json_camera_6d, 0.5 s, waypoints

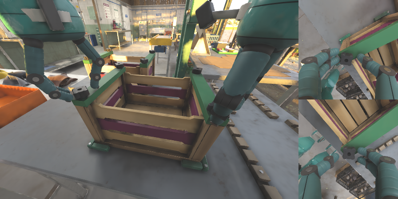R 122 12 161, -1 81 59, 72 -40 56, 41, tips 0 -29 146, 12 29 147, -12 28 147. L -149 -27 214, 0 80 60, 69 -43 58, 39, tips 0 29 146, 12 -28 147, -12 -28 147. Base. Head 10 36. Camera 296, 0 -81 -59
{"right": {"position": [0.122, 0.012, 0.161], "rotation": [-0.689, -0.432, 0.582, 0.725, -0.401, 0.561], "gripper": 0.041, "thumb": [0.000, -0.029, 0.146], "index": [0.012, 0.029, 0.147], "middle": [-0.012, 0.028, 0.147]}, "left": {"position": [-0.149, -0.027, 0.214], "rotation": [-0.726, -0.409, 0.553, 0.687, -0.433, 0.583], "gripper": 0.039, "thumb": [0.000, 0.029, 0.146], "index": [0.012, -0.028, 0.147], "middle": [-0.012, -0.028, 0.147]}, "base": [0.000, 0.000, 0.000], "head": [0.180, 0.634]}

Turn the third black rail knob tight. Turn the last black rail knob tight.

{"right": {"position": [0.125, 0.009, 0.165], "rotation": [-0.993, 0.064, -0.099, -0.118, -0.586, 0.801], "gripper": 0.026, "thumb": [0.000, -0.021, 0.146], "index": [0.012, 0.023, 0.147], "middle": [-0.012, 0.021, 0.147]}, "left": {"position": [-0.152, -0.024, 0.210], "rotation": [-0.989, 0.088, -0.119, -0.148, -0.589, 0.794], "gripper": 0.028, "thumb": [0.000, 0.022, 0.146], "index": [0.012, -0.021, 0.147], "middle": [-0.012, -0.024, 0.147]}, "base": [0.000, 0.000, 0.000], "head": [0.179, 0.634]}
